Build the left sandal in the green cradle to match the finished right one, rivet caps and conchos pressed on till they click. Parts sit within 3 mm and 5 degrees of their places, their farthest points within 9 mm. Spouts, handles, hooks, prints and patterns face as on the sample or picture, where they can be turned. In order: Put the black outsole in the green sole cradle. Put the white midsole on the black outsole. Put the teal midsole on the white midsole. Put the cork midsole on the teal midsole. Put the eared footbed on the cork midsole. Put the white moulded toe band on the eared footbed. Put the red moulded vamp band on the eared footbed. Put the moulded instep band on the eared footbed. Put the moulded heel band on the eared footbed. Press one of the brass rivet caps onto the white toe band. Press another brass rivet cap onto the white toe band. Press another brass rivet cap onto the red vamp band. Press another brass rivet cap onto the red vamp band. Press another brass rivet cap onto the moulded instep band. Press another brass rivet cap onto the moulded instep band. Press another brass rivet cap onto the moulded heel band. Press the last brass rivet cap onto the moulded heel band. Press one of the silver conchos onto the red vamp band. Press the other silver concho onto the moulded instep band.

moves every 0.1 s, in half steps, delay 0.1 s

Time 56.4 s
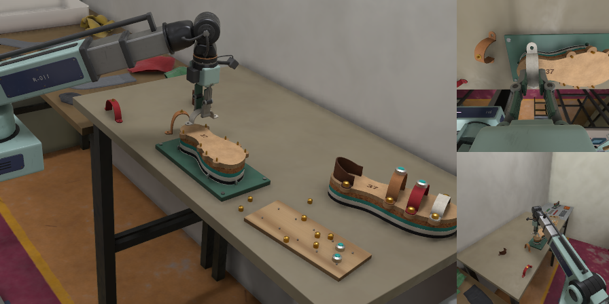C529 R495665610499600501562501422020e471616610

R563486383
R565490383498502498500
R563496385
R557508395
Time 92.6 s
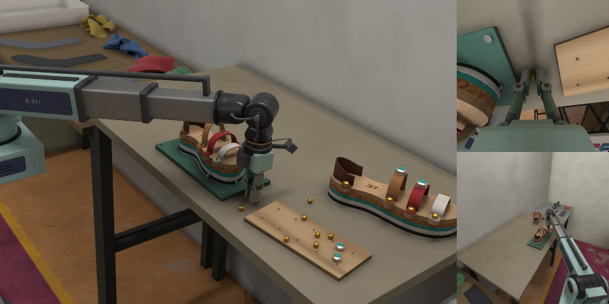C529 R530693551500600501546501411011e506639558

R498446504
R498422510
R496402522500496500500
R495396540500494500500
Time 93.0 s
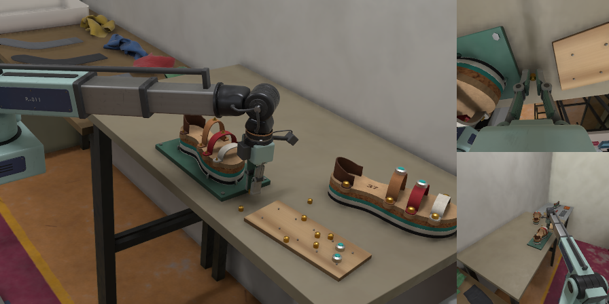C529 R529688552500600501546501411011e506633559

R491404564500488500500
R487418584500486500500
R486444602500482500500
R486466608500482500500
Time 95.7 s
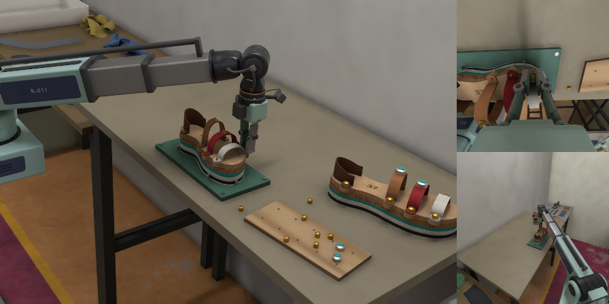C529 R526675581500600500560500420011e501624584

R500496500500500500510
R500496500500500500508
R500498500
hold
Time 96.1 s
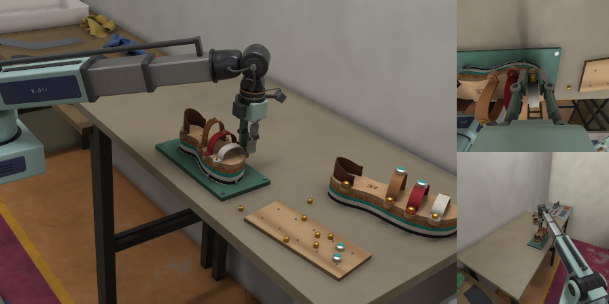C529 R526674581500600500560500420020e501623584

R500498500
R500492500
R500484500
R500478500
R500478500
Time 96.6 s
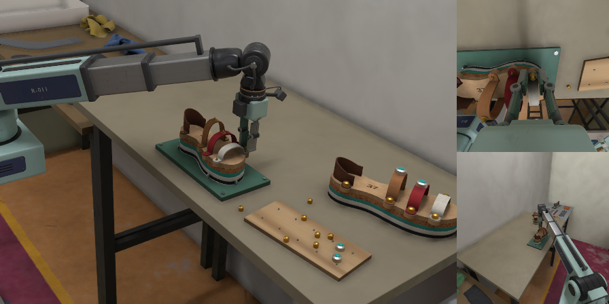C529 R526673581500600500560500420020e501622584

hold
hold
hold
R500500500500500500480
hold
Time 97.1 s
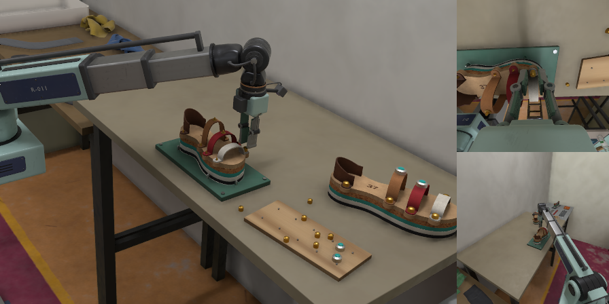C529 R526670581500600500560500420020e501620584

hold
hold
hold
hold
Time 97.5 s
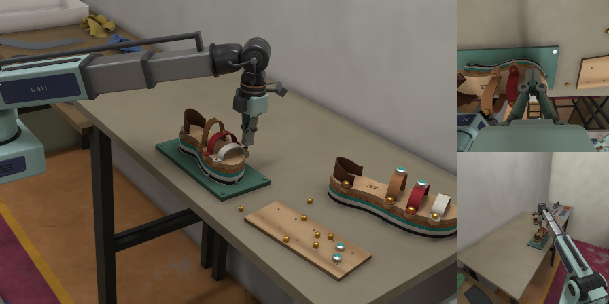C529 R526670581500600500560500420000e501620584

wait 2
R500506500
R500512500
R500518500
R500520500
R500522500
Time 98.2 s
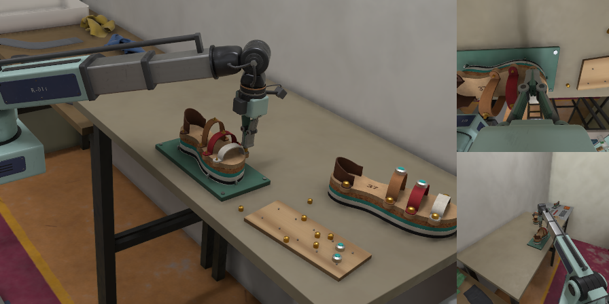C529 R526672581500600500560500420000e501621584

R500526500
hold
hold
R500528500
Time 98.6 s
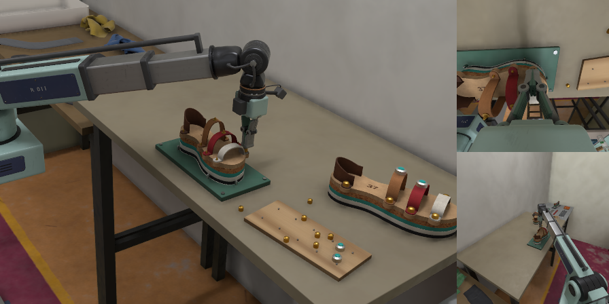C529 R526672581500600499560499420000e502621584

R500532500
hold
hold
R500534500
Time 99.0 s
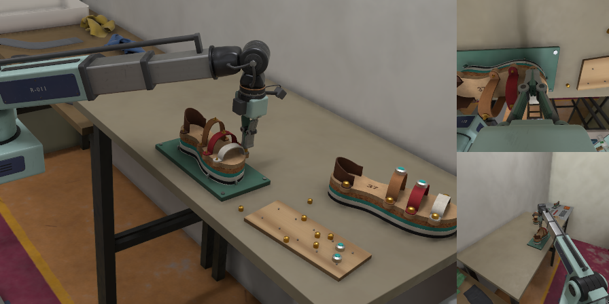C529 R525672581500600499560499420000e502621584

R500536500
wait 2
R500524500
R500508500
R500486500
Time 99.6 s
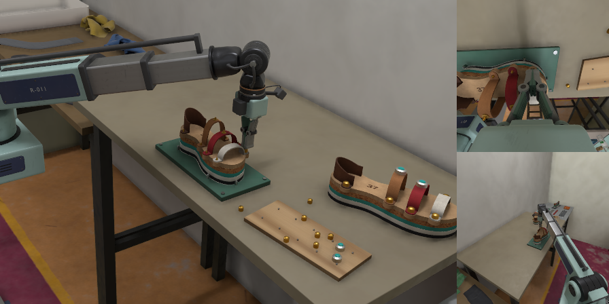C529 R525672581500600499560499420000e502622584

R498462496
R496442472
R493440444500498500524
R492470410
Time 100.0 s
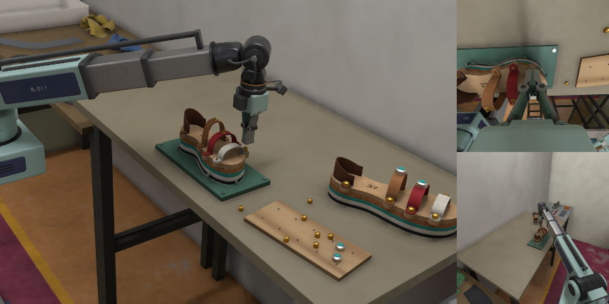C529 R525667580500600500560500420000e501617583

R490508388
R488538380
R488556380
R490568386500502500500
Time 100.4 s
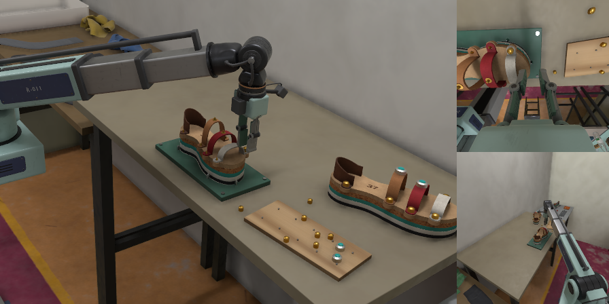C529 R524665565500600500561500421024e500615568

R490574392
R490580412
R493578434
R495564462
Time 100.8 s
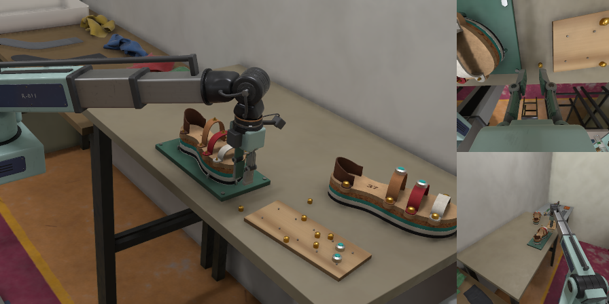C529 R522678544500600501560501420024e499626552

R498546482
R500524494
hold
hold
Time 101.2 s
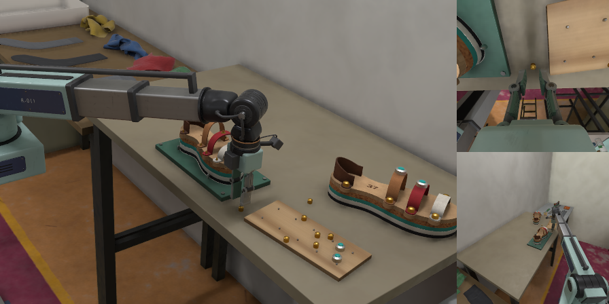C529 R521687539500600500560500420024e498634548

hold
R498508500
R498518498
R498526498
R500530498
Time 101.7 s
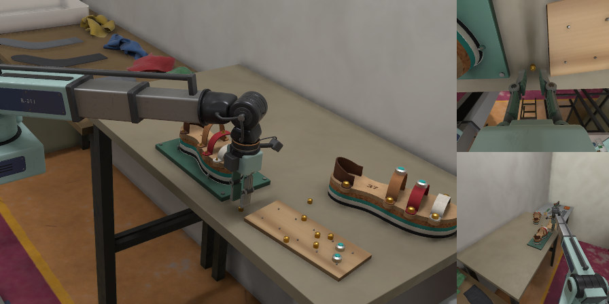C529 R521688539500600500560500420024e498635548

R500524500
R500518500
R500510500
hold
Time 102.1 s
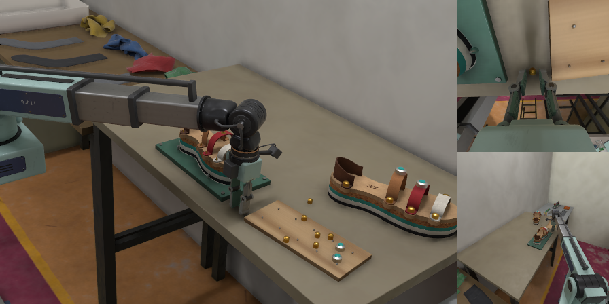C529 R521692539500600500560500420024e498639548

hold
R500500500500500500476
hold
hold
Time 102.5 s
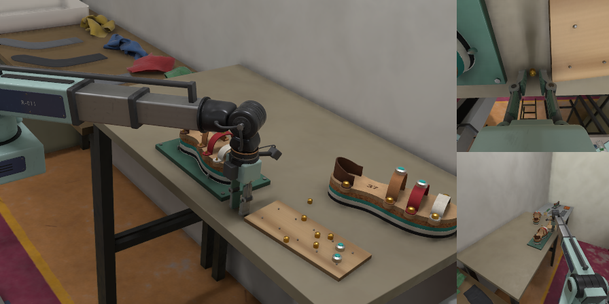C529 R521693539500600500560500420024e498639548

hold
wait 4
R500490502
R498474504
R490450518
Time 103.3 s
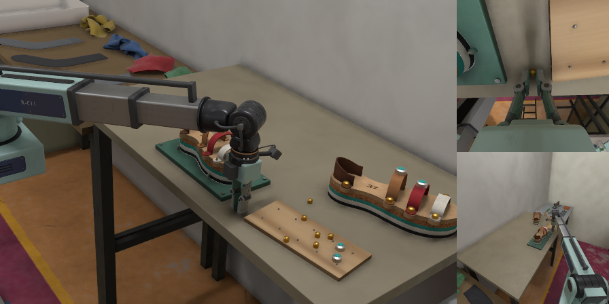C529 R521693539500600500560500420011e498639548

R479430534
R465418557
R455418573
R447424585
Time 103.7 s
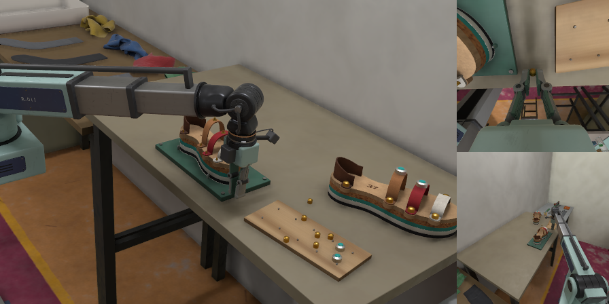C529 R518683544500600500560500420011e495630552

R446432589
R447450585
R453470575
R469494551
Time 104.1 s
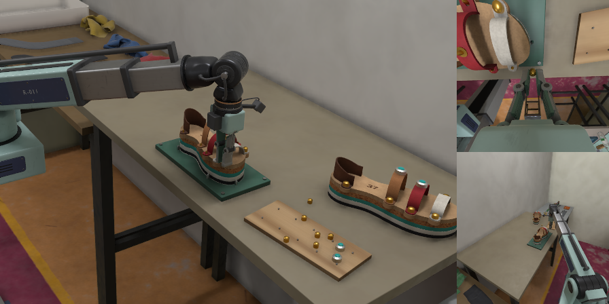C529 R510671556500600500560500420011e486620565

R482510528
R494514510
hold
hold
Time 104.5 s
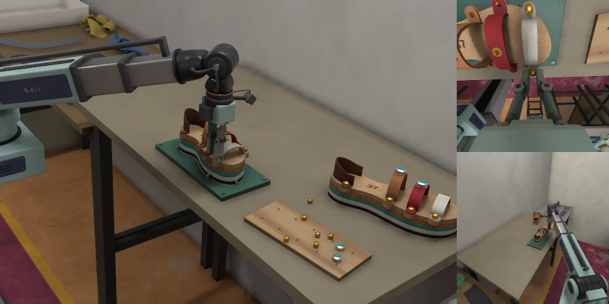C529 R505670565500600500560500420011e482620571

hold
R500504500500498500500
R500510502
R498516502
R498518502
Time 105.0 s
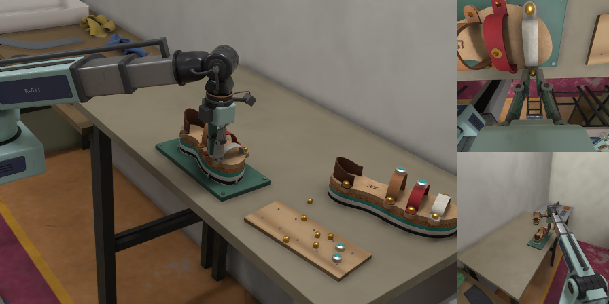C529 R505671565500600500561500420011e482621571

R498520500
R500522500
R500524500
R500530500
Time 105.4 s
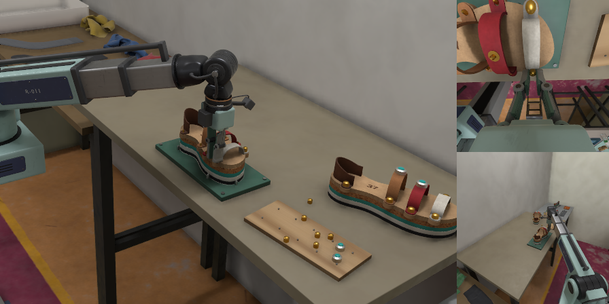C529 R505674565500600500561500421011e481623571

R500536500
R500534500
hold
R502532500
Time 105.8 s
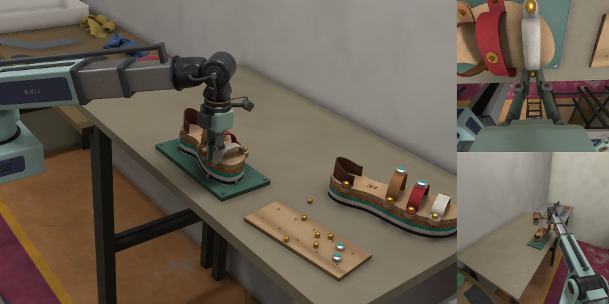C529 R505675565501600500561500421011e481625571

R502532500498500504500
hold
hold
R502512502
R502496502
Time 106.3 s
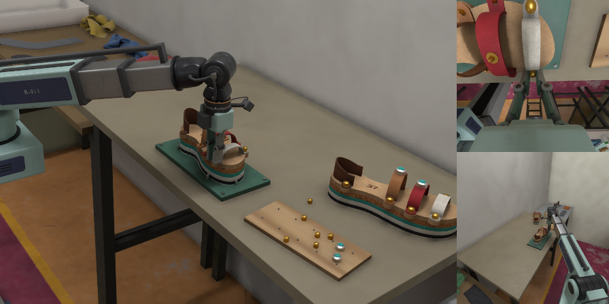C529 R505675565501600500561500421011e481625571

R502492500
R500494500500500500510
R498496500500500500508
hold
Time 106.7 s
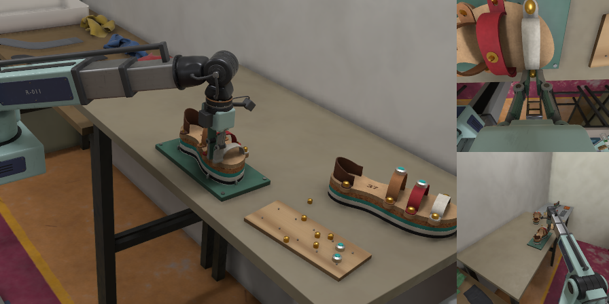C529 R505674565499600500561500421011e482624572

hold
R500498500
R500490500
R500484500
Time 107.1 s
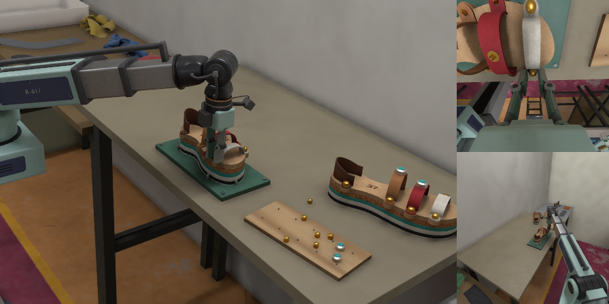C529 R505674565500600500561500421020e481623572

R500478500
R500480500
R500486500
hold
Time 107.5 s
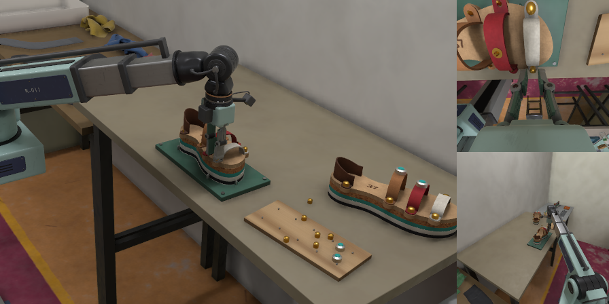C529 R505671565500600500561500421020e481621572

hold
R500500500500500500480
hold
hold
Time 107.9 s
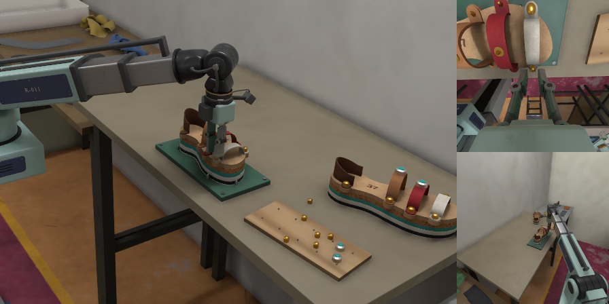C529 R505670565500600500561500421018e482620572

hold
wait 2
R500506500
R500512500
R500518500
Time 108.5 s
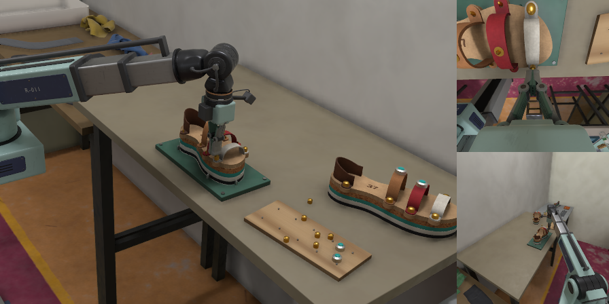C529 R505670565500600500561500421000e482620572

R500520500
R500522500
R502528500
R502534500
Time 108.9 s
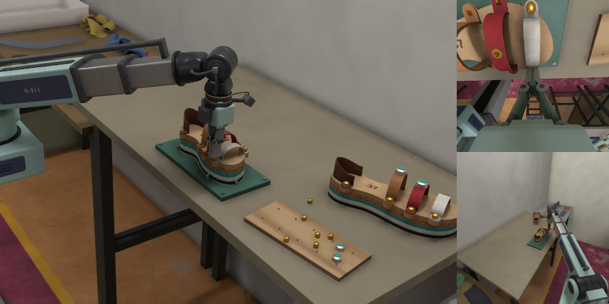C529 R505672565500600500561500421000e481622572

R502538500
hold
hold
hold
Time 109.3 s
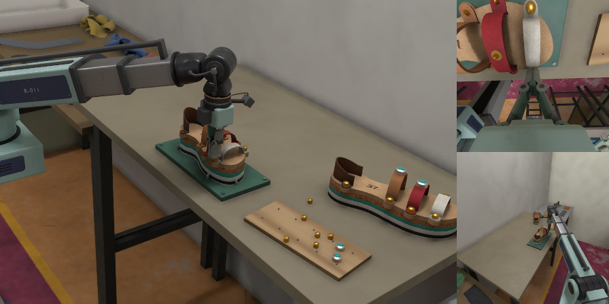C529 R505672565501600500561499421000e481622571

hold
hold
hold
hold
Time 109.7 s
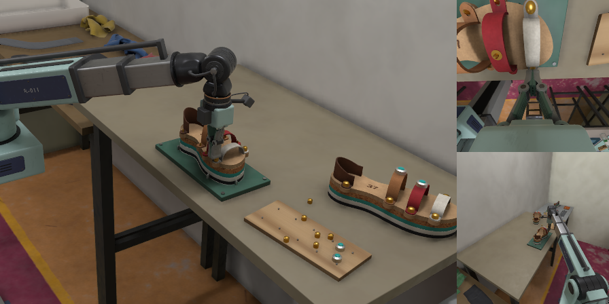C529 R505672565501600500561499420000e481622571

R502522502
R502506502
R504482502
R510460500
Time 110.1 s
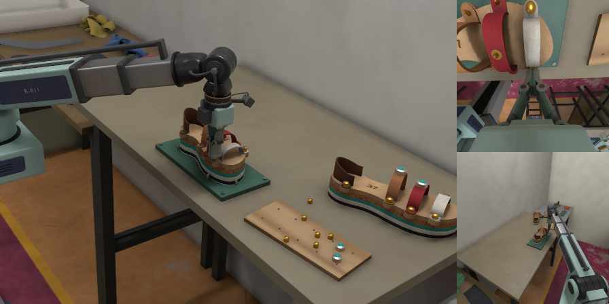C529 R505672565500600500561500421000e481622571

R540448493
R576456485500500500524
R614484478
R630508474
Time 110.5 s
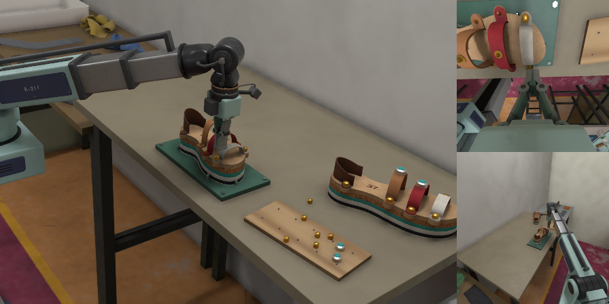C529 R510665564500600500561500421000e487616571

R634524474
R634534474
R632540476
R630546476
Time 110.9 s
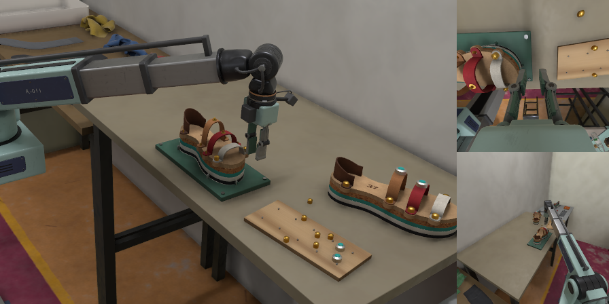C529 R532668560499600500561500421024e509617566

R628552476
R624558476
R608562478
R588564482
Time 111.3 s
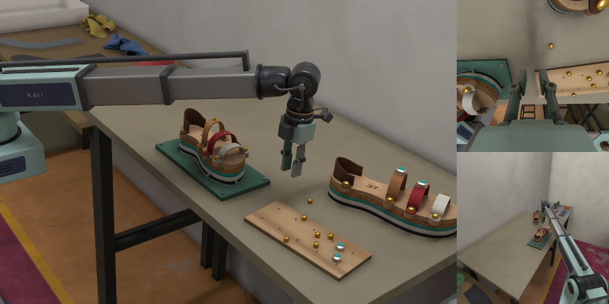C529 R552675556499600500561500421024e531624562

R556554489
R530542495
R510524498
R502512500
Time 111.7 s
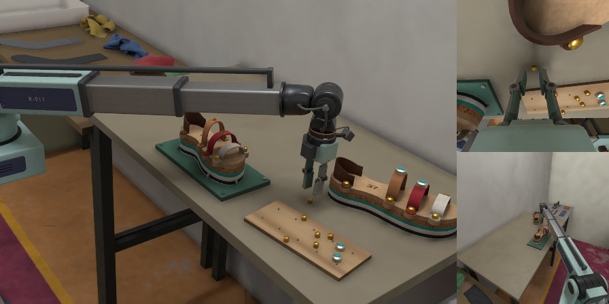C529 R567686553499600500561500421024e543632559

hold
hold
hold
R500508500500502500500
R500516498
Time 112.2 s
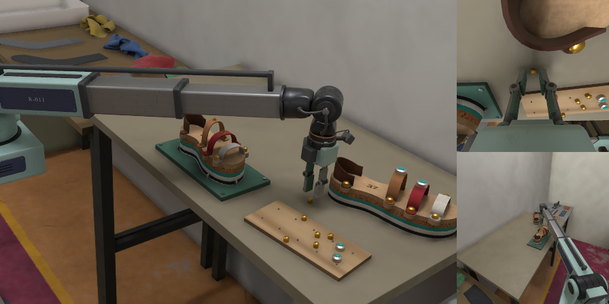C529 R567687553500600500561500421024e543634559

R500524498
R500528498
R498524500
R500518500
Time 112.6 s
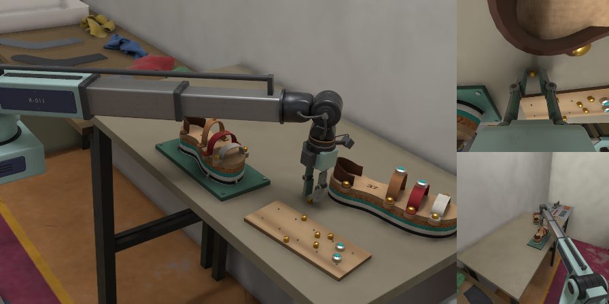C529 R567690553500600500560500420024e543637559

R500510500
hold
hold
R500500500500500500476
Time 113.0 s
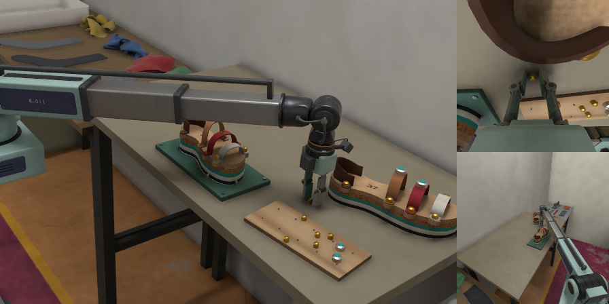C529 R567693553500600500560500420024e543639559

hold
hold
hold
hold
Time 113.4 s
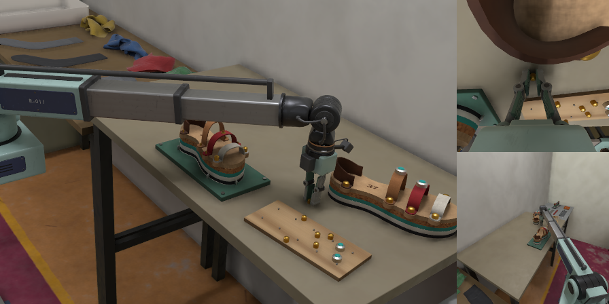C529 R567693553500600500560500420012e543639559

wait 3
R498488502
R492474506
R474456520
R451444539
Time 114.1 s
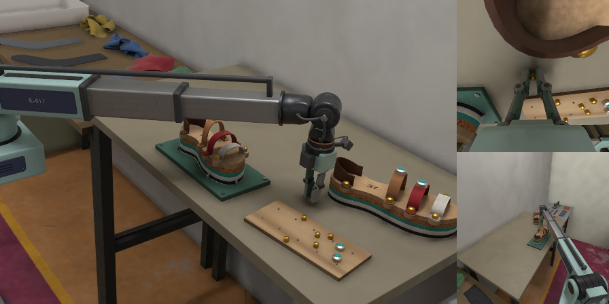C529 R566691554500600500560500420011e542637559

R429440557
R415442569
R409446574
R405452576
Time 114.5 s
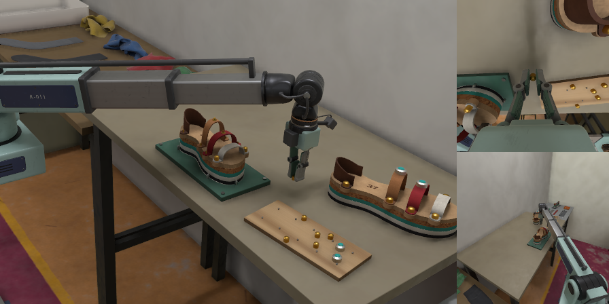C529 R554681563500600500560500420011e532629567

R405454576
R403458578
R403462578
R403466578
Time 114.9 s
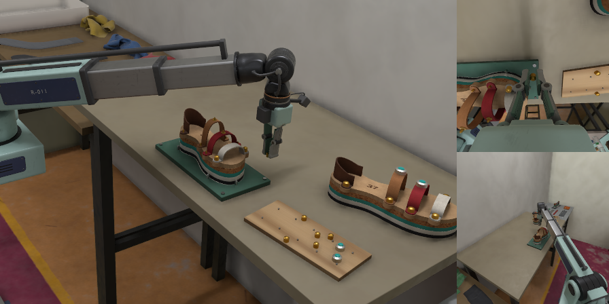C529 R540674574500600499560500420011e516622579

R411476570
R423488561
R447504543
R470512527
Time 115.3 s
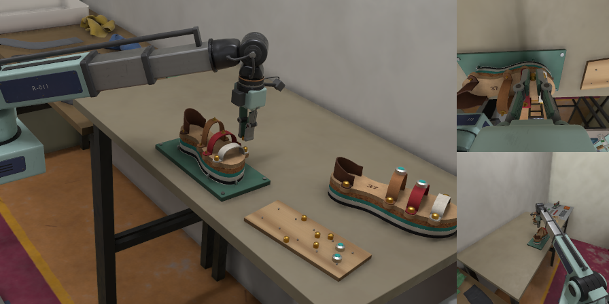C529 R524669587500600499560500420011e500618590

R488512510
hold
hold
R500500500
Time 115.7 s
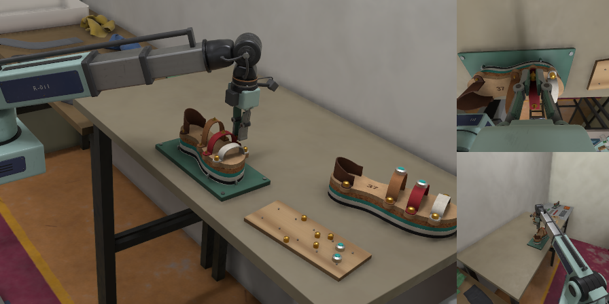C529 R521671590500600500560500420011e497620593

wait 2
R500504500
R500510500502498498500
R500514500
R500516500
R500516500500500500500
